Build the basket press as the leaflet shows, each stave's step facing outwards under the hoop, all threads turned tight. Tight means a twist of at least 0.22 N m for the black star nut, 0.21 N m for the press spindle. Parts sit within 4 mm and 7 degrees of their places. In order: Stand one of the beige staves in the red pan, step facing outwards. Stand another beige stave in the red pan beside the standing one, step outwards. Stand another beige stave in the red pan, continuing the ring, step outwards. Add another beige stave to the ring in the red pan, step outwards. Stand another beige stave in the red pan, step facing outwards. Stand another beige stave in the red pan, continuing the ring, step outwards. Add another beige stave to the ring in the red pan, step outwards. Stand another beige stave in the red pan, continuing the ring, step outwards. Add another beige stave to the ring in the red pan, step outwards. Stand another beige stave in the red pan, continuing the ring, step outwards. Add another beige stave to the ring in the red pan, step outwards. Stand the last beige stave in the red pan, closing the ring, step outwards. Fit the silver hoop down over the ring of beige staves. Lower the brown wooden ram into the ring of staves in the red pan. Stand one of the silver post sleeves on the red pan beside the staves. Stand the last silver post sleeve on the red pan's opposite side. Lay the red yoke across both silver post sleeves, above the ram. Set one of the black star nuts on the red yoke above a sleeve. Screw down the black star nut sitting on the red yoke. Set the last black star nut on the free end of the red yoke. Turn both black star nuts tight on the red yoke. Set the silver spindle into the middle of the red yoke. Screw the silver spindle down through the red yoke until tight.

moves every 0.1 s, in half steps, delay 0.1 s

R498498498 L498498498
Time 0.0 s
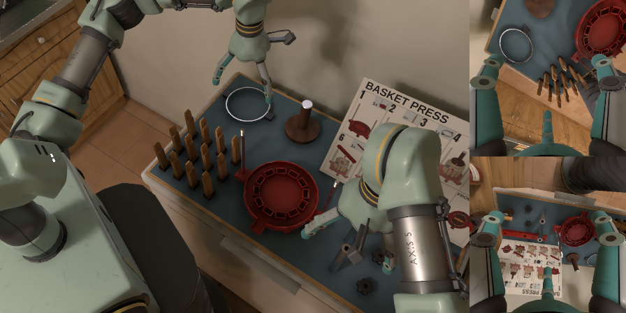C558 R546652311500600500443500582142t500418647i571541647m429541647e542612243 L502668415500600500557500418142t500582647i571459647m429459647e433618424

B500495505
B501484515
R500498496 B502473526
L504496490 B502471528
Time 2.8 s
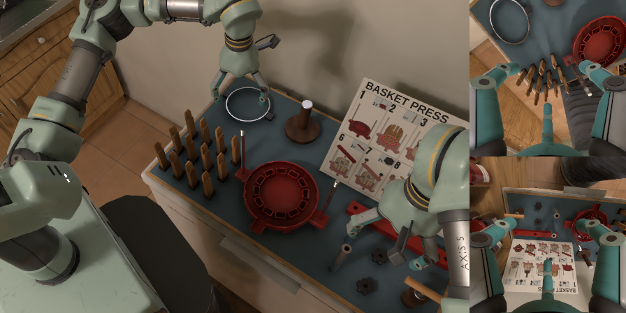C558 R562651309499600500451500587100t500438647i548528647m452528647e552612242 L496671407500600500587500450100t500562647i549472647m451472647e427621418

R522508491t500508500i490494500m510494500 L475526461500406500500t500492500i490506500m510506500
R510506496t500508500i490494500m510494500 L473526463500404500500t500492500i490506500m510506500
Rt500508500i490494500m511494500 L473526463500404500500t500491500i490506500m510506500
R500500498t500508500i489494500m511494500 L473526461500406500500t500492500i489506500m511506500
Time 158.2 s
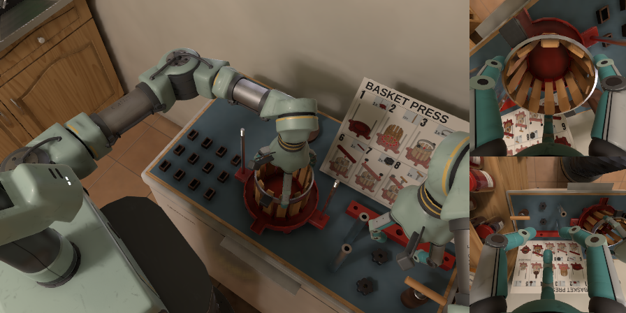C558 R566652307500600500457500590044t500470646i526515646m474515647e552613241 L524701364499600500418500557141t500583646i567462647m433463647e464649400

hold
hold
hold
Lt500508496i505497498m496497499
Lt500510495i507496497m494497498
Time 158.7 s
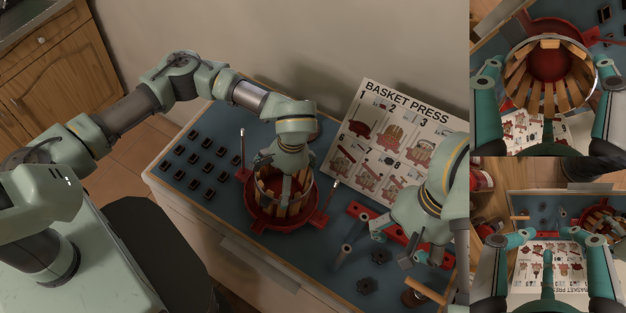C558 R566652307500600500457500590044t500470646i526515646m474515647e552613241 L524701364500600500418500557141t500583646i567463647m434462647e464649400

L496504502t500511494i508495496m493496497
Lt500505498i505497498
L496498498t500499501i502498500m497498499
L496498498m499499500
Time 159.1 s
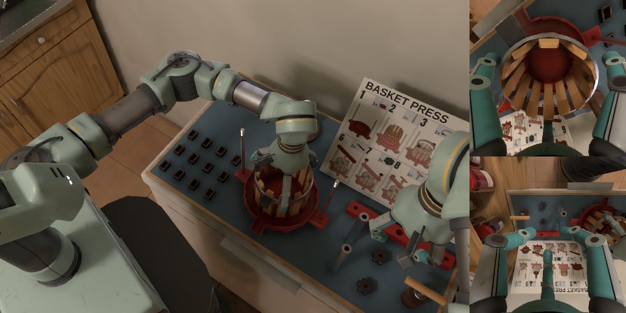C558 R566652308500600500457500590044t500470646i526515646m474515647e552613241 L524702364499600500418500557142t500594640i575458644m427459644e464650400

Lt500497502i501499500
Lt500498501i502498499m499499500
Lt500498501
hold
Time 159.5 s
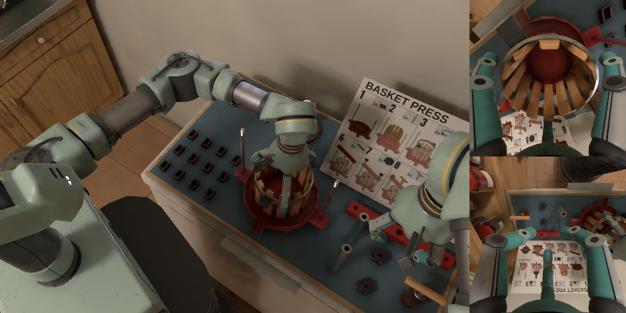C558 R566652307500600500457500590044t500470646i526515646m474515647e552613241 L524703364499600500418500557142t500589643i577456643m425457644e464650400

Lm498499500
Lm498499499
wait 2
L498482500
L496464500
L492432498
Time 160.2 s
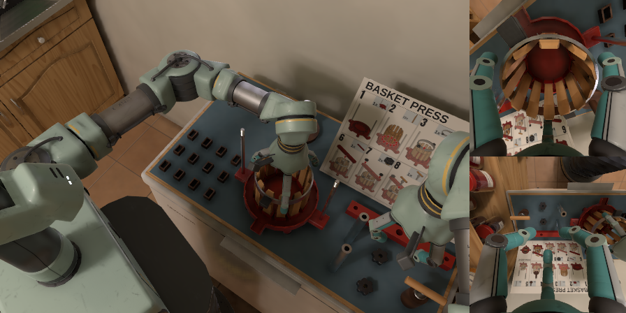C558 R566652307500600500457500590044t500470646i526515646m474515647e552613241 L524702364499600500418500557142t500589643i577455643m423456643e464650400

L482406493
L453394480
L421394467
L389406464
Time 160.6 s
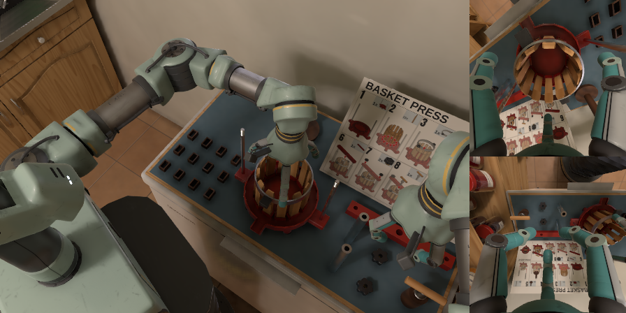C558 R566652307500600500457500590044t500470646i526515646m474515647e552613241 L521689363500600500418500557142t500589643i577455643m423456643e463642400

L369418471
L360426497
L359430525
L364432555
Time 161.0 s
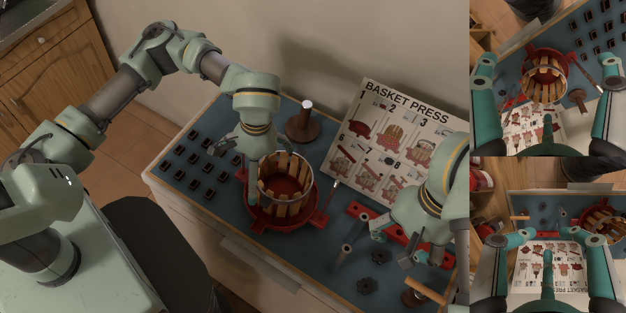C558 R566652307500600500457500590044t500470646i526515646m474515647e552613241 L502676359500600500418500557142t500589643i577455643m423456643e455634406

L369434575
L375434591
L382436596
L390440598
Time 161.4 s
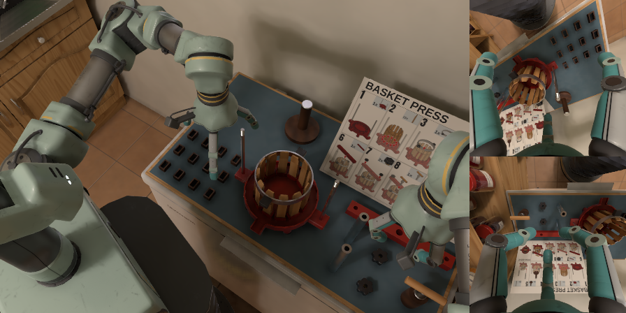C558 R566652307500600500457500590044t500470646i526515646m474515647e552613241 L483666371500600500418500557142t500589643i577455643m423456643e437628416

L397448592
L417464575
L440478554
L463490531
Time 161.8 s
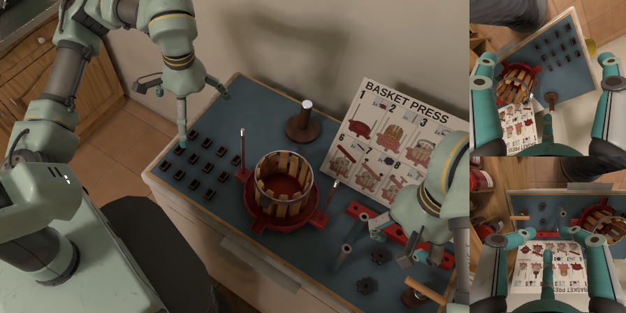C558 R565652308500600500457500590044t500470646i526515646m474515647e552613241 L467658385500600499418500557142t500589643i577455643m423456643e412623422

hold
hold
hold
hold
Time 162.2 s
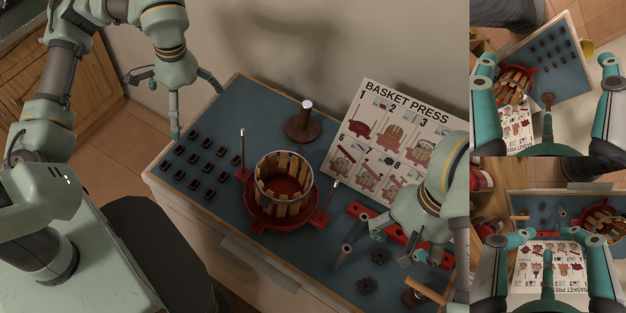C558 R566652308500600500457500590044t500470646i526515646m474515647e552613241 L465658388499600500418500557142t500589643i577455643m423456643e409623422

hold
hold
hold
L500498496
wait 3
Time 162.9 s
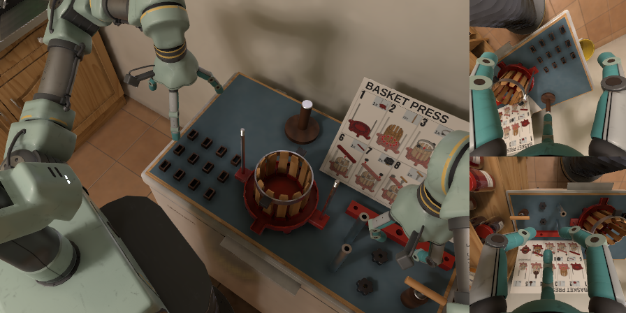C558 R566652308500600500457500590044t500470646i526515646m474515647e552613241 L465658387499600500418500557142t500589643i577455643m423456643e409623422

hold
B500500501
B500500507
B500500518
B500500531
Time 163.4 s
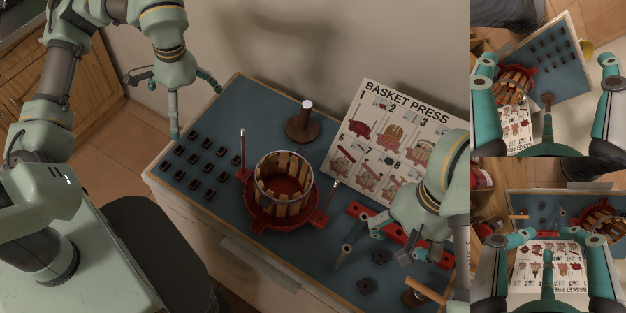C558 R565652309500600500456500590044t500470646i526515646m474515647e552613242 L464658388499600500417500556142t500589643i577455643m423456643e408623422

B499500543
B499500554
B499500564
B499500571
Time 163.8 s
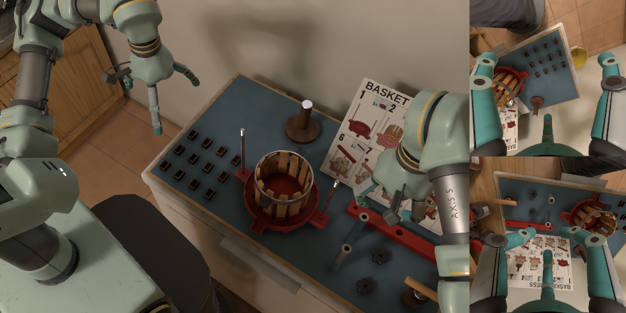C558 R561652328500600500444500583044t500470646i526515646m474515647e556613257 L449658392499600500410500544142t500589643i577455643m423456643e392623419

B499501576
B499501578
B499500578
B499500576
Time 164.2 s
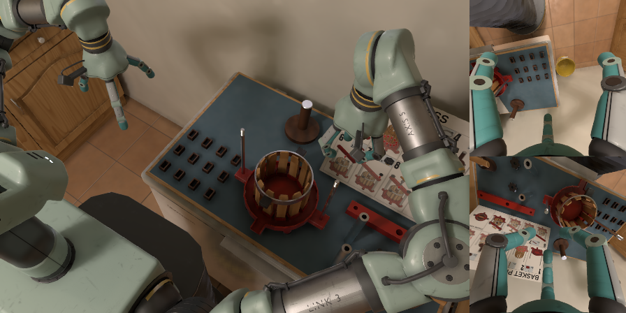C558 R548652357500600500427500568044t500470646i526515646m474515647e559613286 L425658394500600499403500523142t500589643i577455643m423456643e364623408

B500500573
B500500566
B499500557
B499500547
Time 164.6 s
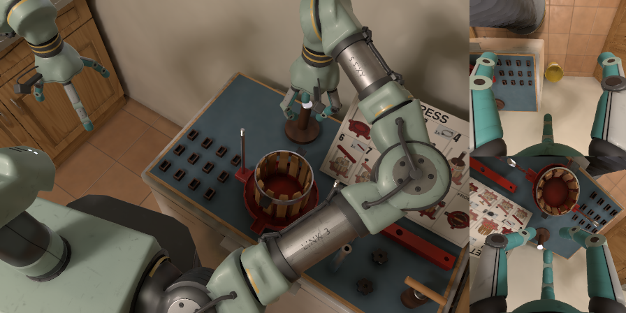C558 R530652380500600500415500552044t500470646i526515646m474515647e556613314 L402658392500600499400500503142t500589643i577455643m423456643e339623392

B499500535
B500500522
B500500509
hold
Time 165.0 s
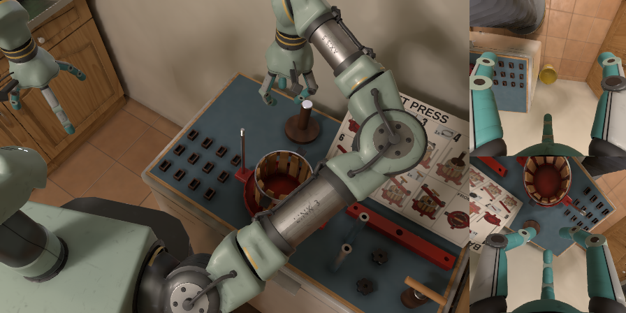C558 R521652389500600500410500544044t500470646i526515646m474515647e552613328 L392658389500600500400500494142t500589643i577455643m423456643e328623382

hold
hold
hold
hold
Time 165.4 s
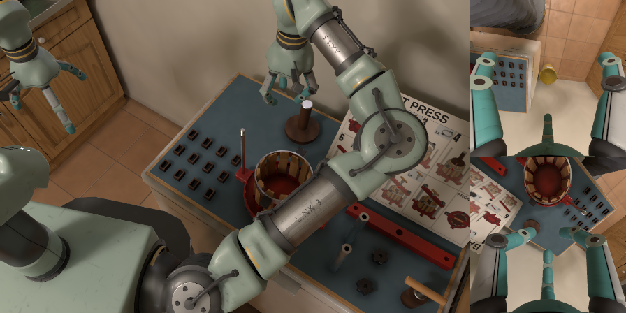C558 R521652389500600500410500544044t500470646i526515646m474515647e552613328 L393658389500600499400500494142t500589643i577455643m423456643e328623381

R502502506t500499500i501501500m499500499 Lt500494503i493504503m505503503
R509512516m499500499 Lt500486503i486508503m512507503
R521534535500502500500m499500500
R532558553500504500500 Lt500493501i494504501m509505501
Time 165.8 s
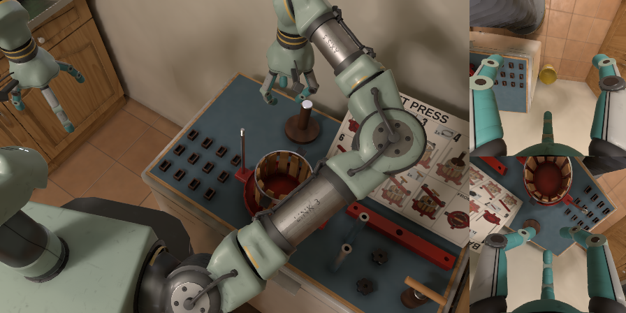C558 R522654391500600500410500544046t500469646i527515646m473515646e552614329 L393658389500600499400500494137t500577646i565462646m433462646e328623381

R543584572500508500500 Lt500499500i495503500m505503500
R549604586500510500500 Lm504502500
R554616594500510500500 Lt500499500m503501500
R558622598502510500500 Lt500497500
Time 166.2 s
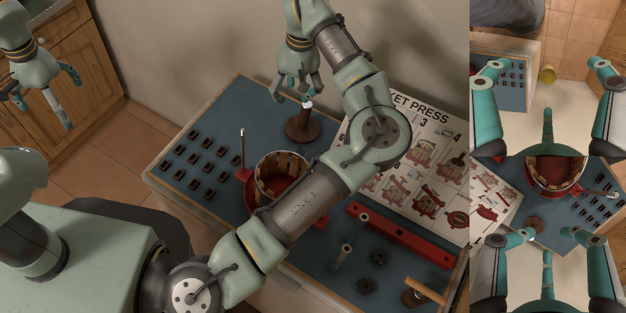C558 R530669404500600499412500548046t500469646i527515646m473515647e550622337 L393658389500600499400500494128t500575646i560465647m439465646e328623381

R558624598502510498500 Lt500495500
R558622598502510498500 Lt500498501i497501501m503502501
R553612590502510498500 Lt500494502i491505502m509506502
R549598580 Lt500498500i501500500m499500500
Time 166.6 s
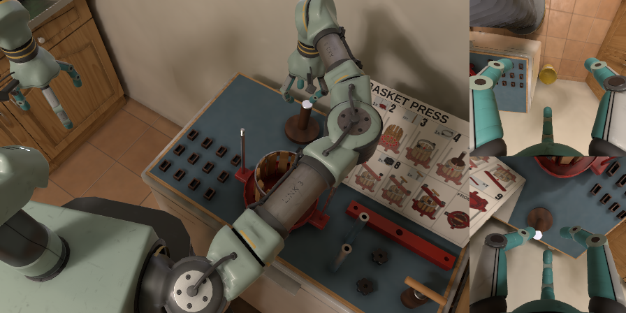C558 R538685417500600499415500552046t500469646i527515646m473515647e545631345 L393658389500600499400500494123t500572647i559466647m441466647e328623381

R536576557 Lm497498499
R523554535 Li505497499
R511532518502502500500
hold
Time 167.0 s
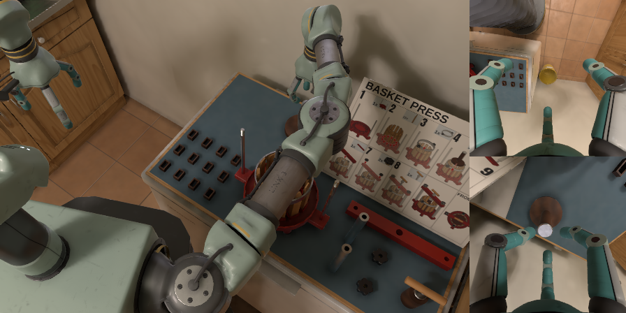C558 R543698427500600500416500554046t500469646i527515646m473515647e536639355 L393658389500600499400500494123t500569647i560466647m440465646e328623381

hold
hold
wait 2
R500504492
R502514488
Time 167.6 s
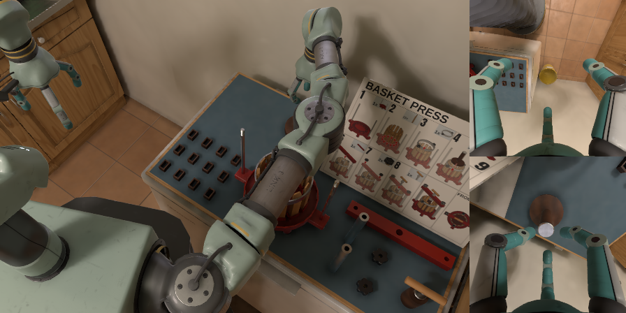C558 R544699428500600500416500555046t500469646i527515646m473515647e534641357 L393658389500600499400500494123t500569647i560465647m440465646e327623381

R501534486
R501550486
R500552490
R500542492
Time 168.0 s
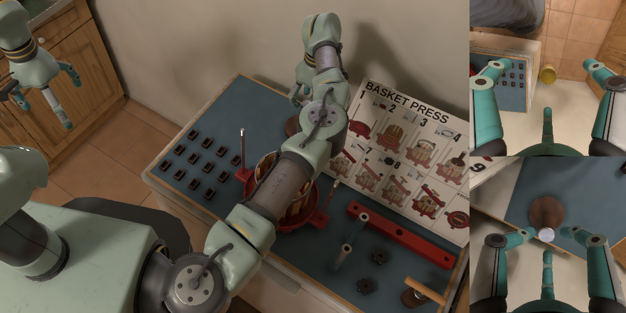C558 R544704426500600500416500555046t500469646i527515646m473515647e537645355 L393658389500600499400500494123t500569647i560465647m440465646e327623381

R500526496
hold
R498502496
hold
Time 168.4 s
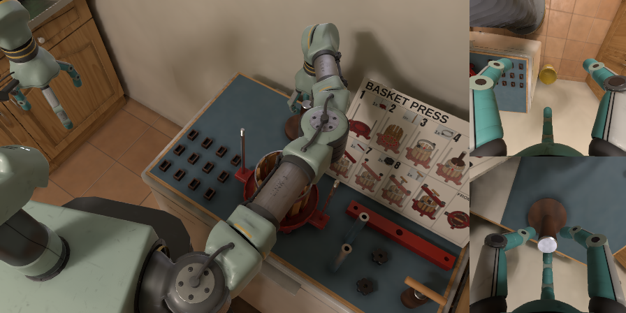C558 R544709426500600500416500555046t500469646i527515646m473515647e537647355 L393658389500600499400500494123t500569647i560465647m440465646e327623381

hold
hold
hold
R500498494
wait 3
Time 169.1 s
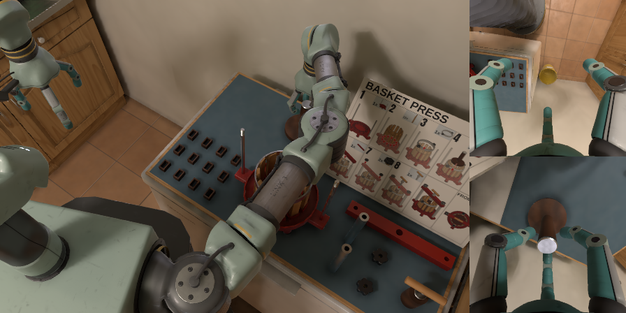C558 R544709426500600500416500555046t500469646i527515646m473515647e537647355 L393658389500600499400500494123t500569647i560465647m440465646e327623381

hold
R498496496t500504500i496498500m504498500
hold
Rt500504500i496498500m505498500
Rt500504500i496498500m504498500
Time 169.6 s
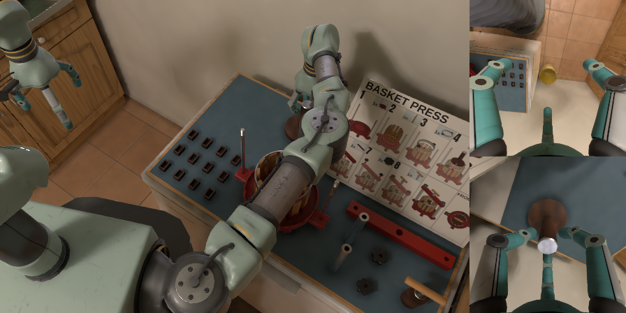C558 R544709426500600500416500555041t500472646i524514646m475514647e537647355 L393658389500600499400500494123t500569647i560465647m440465646e327623381

Rt500504500i496498500m504498500
Rt500504500i496498500m504497500
Rt500504500i496497500m504497500
Rt500499500i496497500m505497500
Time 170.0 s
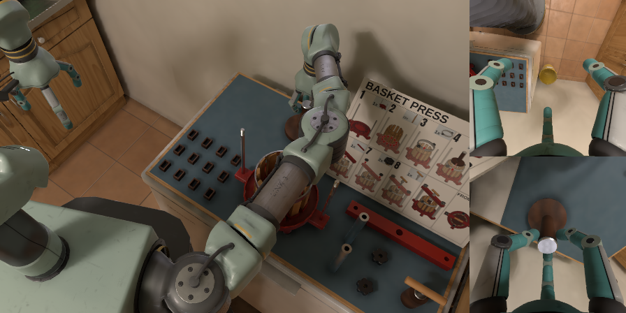C558 R544709426500600500416500555030t500477647i519512647m480511647e537647355 L393658389500600499400500494123t500569647i560465647m440465646e327623381

Rt500503499i495497498m506497498
Rt500512495i486492492m515491492
Rt500520490i477487485m524487484
Rt500522489i475486484m525485483
R500488494t500521490
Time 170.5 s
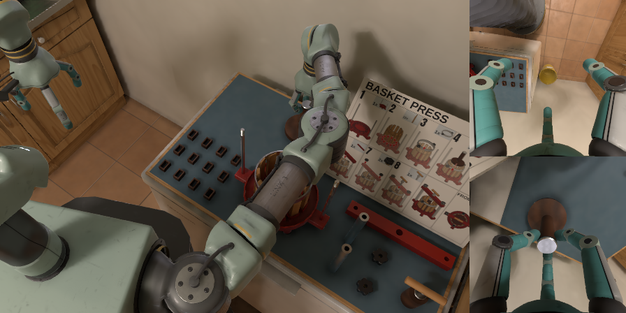C558 R544709426500600500416500555026t500478646i517510646m483510646e537647355 L393658389500600499400500494123t500569647i560465647m440465646e327623381

R498474494t500520490
R498446490i477485485
R495412482
R491378466
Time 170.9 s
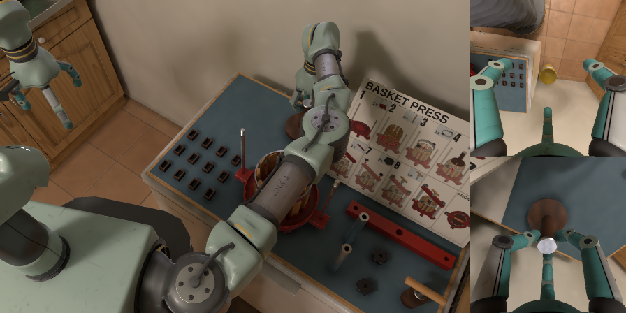C558 R544705426500600500416500555026t500478646i517511646m483510646e538643354 L393658389500600499400500494123t500569647i560465647m440465646e327623381

R486356442
R481344421
R476344403
R472350389
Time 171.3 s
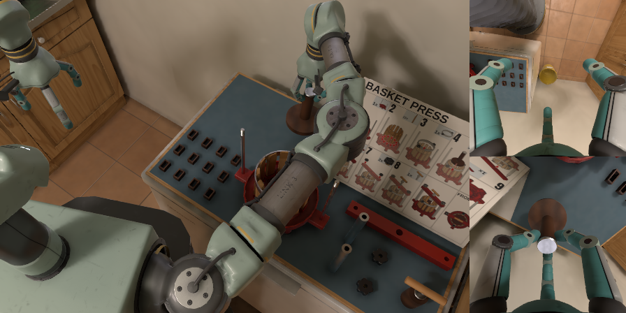C558 R543687420500600501416500555026t500478646i517511646m483510646e543633348 L393658389500600499400500494123t500569647i560465647m440465646e327623381

R467362375
R459378363498500500500
R450400352
R442428340
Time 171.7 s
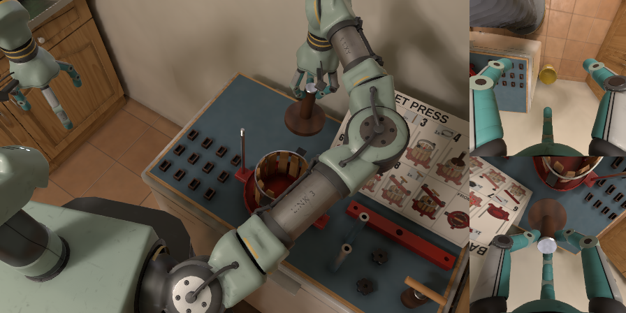C558 R538666402500600501416500555026t500478646i517511646m483510646e552621333 L393658389500600499400500494123t500569647i560465647m440465646e327623381

R438456334
R438484342
R445510362
R458526397
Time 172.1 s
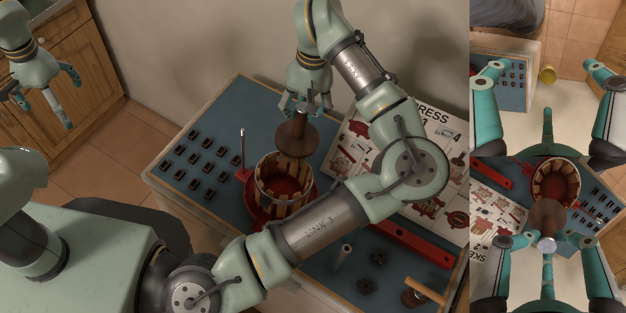C558 R528657376500600501416500555026t500478646i517511646m483510646e561619315 L393658389500600499400500494123t500569647i560465647m440465646e328623381

R472536437
R485534469
Ri477484484
hold
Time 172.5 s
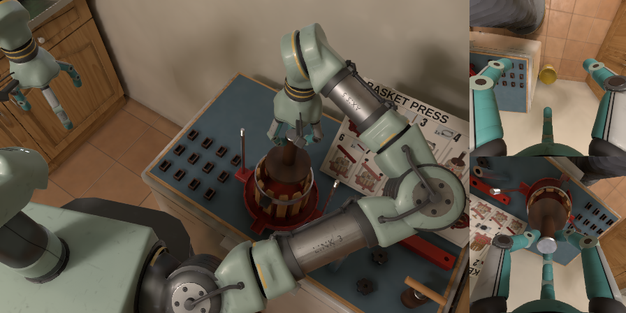C558 R524662366500600500416500555026t500478646i517511646m483510646e564623311 L393658389500600499400500494123t500569647i560465647m440465646e328623381

hold
hold
hold
hold
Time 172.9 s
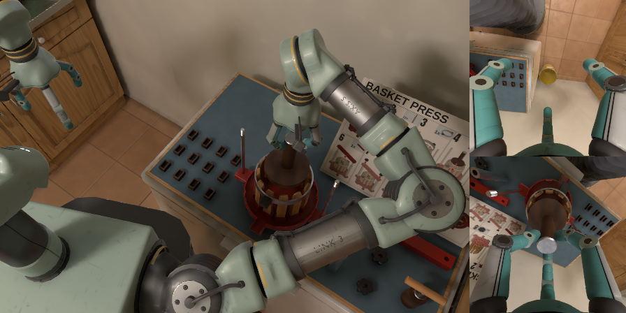C558 R524664365500600500416500555026t500478646i517510646m483510646e564624311 L393658389500600499400500494123t500569647i560465647m440465646e328623381

hold
hold
R498496500
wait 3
R494500494
R490506490
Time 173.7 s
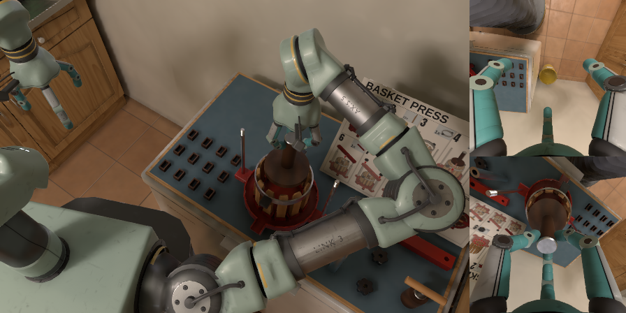C558 R524664366500600500416500555026t500478646i517510646m483510646e564624311 L393658389500600499400500494123t500569647i560465647m440465646e328623381

R490512488
R492518492i478484485
R496522494
R496526496
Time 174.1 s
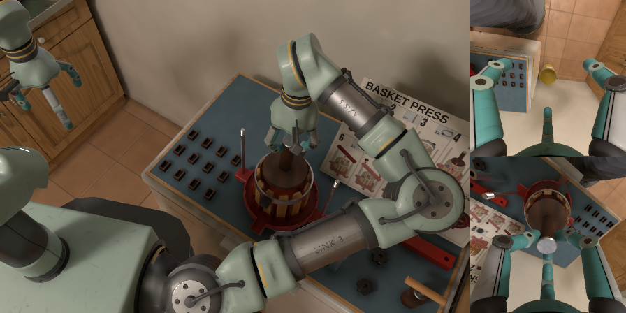C558 R523665365500600500416500555026t500478646i518510646m483510646e564625311 L393658389500600499400500494123t500569647i560465647m440465646e328623381

R498536498
R498546498
R500564500
R500576500
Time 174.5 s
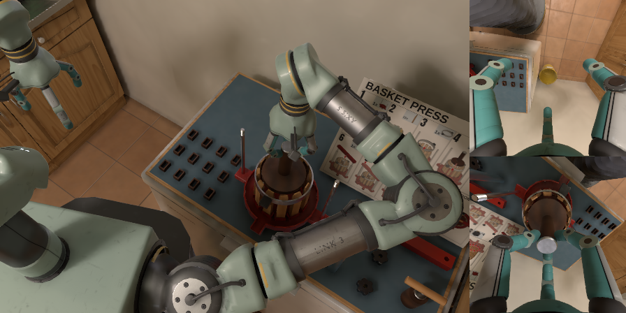C558 R523672365500600500416500555026t500478646i518510646m483510646e566630311 L393658389500600499400500494123t500569647i560465647m440465646e328623381

R500586500m523485485
R500590498
R500586498
R500578498
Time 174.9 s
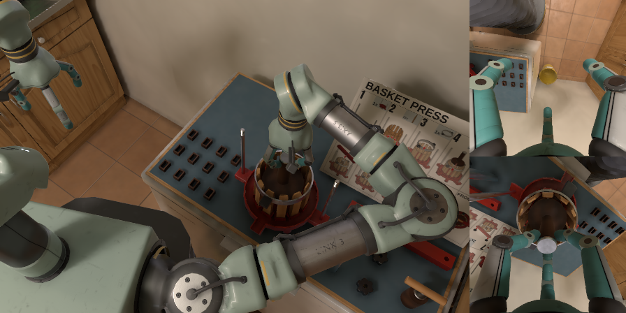C558 R523686365500600500416500555026t500478646i518510646m483510646e567637311 L393658389500600499400500494123t500569647i560465647m440465646e328623381

R498562498
R498546498
R498530498
R498520498
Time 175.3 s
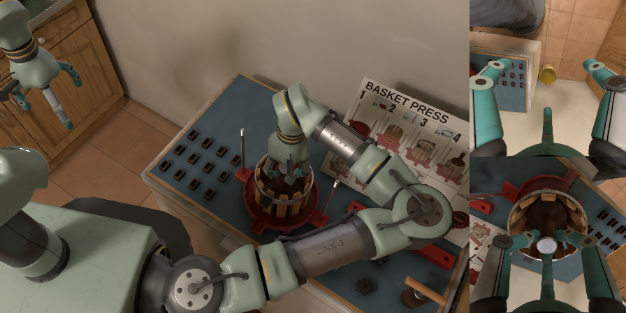C558 R523695365500600500416500555026t500478646i518510646m483510646e567641310 L393658389500600499400500494123t500569647i560465647m440465646e328623381

hold
R498504498
hold
hold
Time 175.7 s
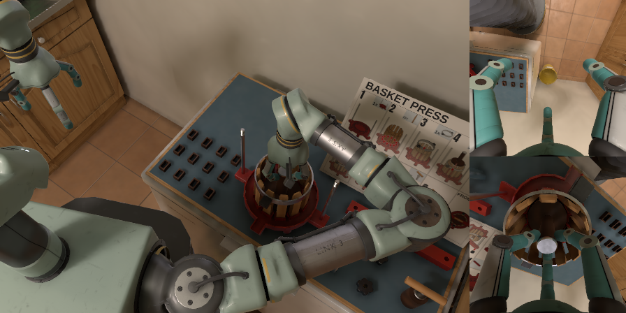C558 R523698365500600500416500555026t500478646i518510646m483510646e568642310 L393658389500600499400500494123t500569647i560465647m440465646e328623381

Rt500516493i483487490m518488490
Rt500505498i494495497m506496497
R500496496t500499500i501500500m499500500
Rt500498500i502501500m499501500
R500496498t500497500i503501500m498501500
R500494498t500496500i503502500m497502500
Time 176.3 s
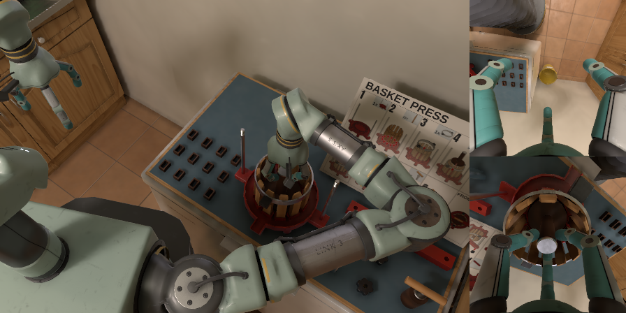C558 R523698365500600500416500555031t500475646i520511646m480511647e568642310 L393658389500600499400500494123t500569647i560465647m440465646e328623381

R498484498t500496500i505503500m494503500
R498470498500496500500m495503500
R496446498500478500500m497502500
R496424498500452500500
